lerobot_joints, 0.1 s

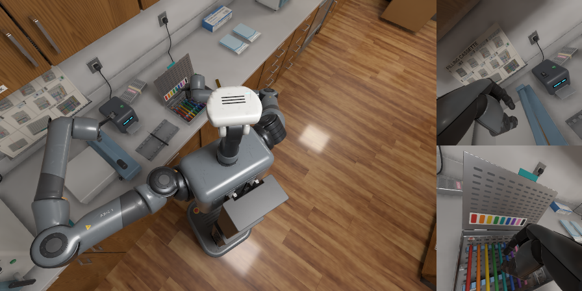R joints 43 48 -55 107 35 -78 82, 602 -126 103, -9 16 -98, 95 -29 -14, 3, tips 17 33 124, 25 61 125, 6 44 75, -13 41 66. L joints 96 121 -88 125 -99 67 -127, 458 368 313, 0 0 -100, -90 -43 0, 5, tips 16 -31 123, 25 -61 125, 6 -44 75, -13 -40 67. Torso joints 756. Base. Camera -150 187 1121, 36 -26 -90, -52 -85 4
{"right_j1.pos": 42.7, "right_j2.pos": 47.8, "right_j3.pos": -54.9, "right_j4.pos": 106.7, "right_j5.pos": 34.6, "right_j6.pos": -78.0, "right_j7.pos": 82.0, "right_grip.pos": 3, "right_thumb_x.pos": 16.6, "right_thumb_y.pos": 32.6, "right_thumb_z.pos": 123.9, "right_index_x.pos": 24.7, "right_index_y.pos": 61.0, "right_index_z.pos": 125.4, "right_middle_x.pos": 5.6, "right_middle_y.pos": 43.8, "right_middle_z.pos": 74.9, "right_ring_x.pos": -13.1, "right_ring_y.pos": 40.6, "right_ring_z.pos": 66.2, "left_j1.pos": 96.1, "left_j2.pos": 121.0, "left_j3.pos": -88.2, "left_j4.pos": 124.7, "left_j5.pos": -99.5, "left_j6.pos": 66.5, "left_j7.pos": -126.6, "left_grip.pos": 5, "left_thumb_x.pos": 16.5, "left_thumb_y.pos": -31.1, "left_thumb_z.pos": 123.5, "left_index_x.pos": 24.8, "left_index_y.pos": -61.0, "left_index_z.pos": 125.0, "left_middle_x.pos": 5.6, "left_middle_y.pos": -43.5, "left_middle_z.pos": 74.7, "left_ring_x.pos": -13.1, "left_ring_y.pos": -40.1, "left_ring_z.pos": 66.6, "t1.pos": 755.7, "forward.pos": 0.0, "left.pos": 0.0, "turn_left.pos": 0.0}

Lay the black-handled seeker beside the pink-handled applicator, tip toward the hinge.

{"right_j1.pos": 44.4, "right_j2.pos": 49.7, "right_j3.pos": -57.3, "right_j4.pos": 108.8, "right_j5.pos": 37.2, "right_j6.pos": -71.6, "right_j7.pos": 70.4, "right_grip.pos": 4, "right_thumb_x.pos": 16.5, "right_thumb_y.pos": 32.6, "right_thumb_z.pos": 123.9, "right_index_x.pos": 24.4, "right_index_y.pos": 61.2, "right_index_z.pos": 125.5, "right_middle_x.pos": 5.6, "right_middle_y.pos": 43.8, "right_middle_z.pos": 75.0, "right_ring_x.pos": -13.2, "right_ring_y.pos": 40.6, "right_ring_z.pos": 66.3, "left_j1.pos": 96.1, "left_j2.pos": 121.0, "left_j3.pos": -88.2, "left_j4.pos": 124.7, "left_j5.pos": -99.4, "left_j6.pos": 66.6, "left_j7.pos": -126.6, "left_grip.pos": 5, "left_thumb_x.pos": 16.5, "left_thumb_y.pos": -30.9, "left_thumb_z.pos": 123.4, "left_index_x.pos": 24.7, "left_index_y.pos": -61.1, "left_index_z.pos": 125.0, "left_middle_x.pos": 5.6, "left_middle_y.pos": -43.7, "left_middle_z.pos": 74.4, "left_ring_x.pos": -13.1, "left_ring_y.pos": -40.1, "left_ring_z.pos": 66.7, "t1.pos": 755.2, "forward.pos": 0.0, "left.pos": 0.0, "turn_left.pos": 0.0}
